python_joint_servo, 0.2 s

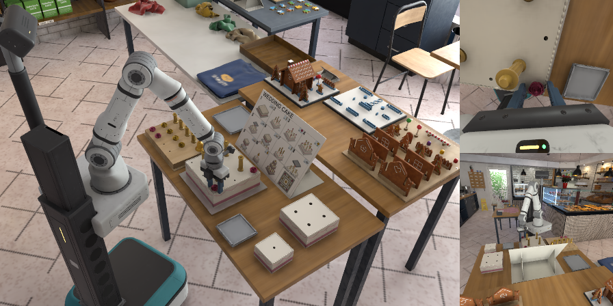R joints 62 22 125 -1 32 -53, 259 -372 103, 0 -1 -100, -14 -99 1, 44. Torso joints 495. Base. Camera -712 -1072 1330, 63 41 -66, 55 -84 1
arm.servo_j([1.077, 0.391, 2.178, -0.009, 0.563, -0.929])
arm.gripper.move(0.044)
torso.move(0.495)
base.move(0.000, 0.000, 0.000)

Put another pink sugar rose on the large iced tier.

pass
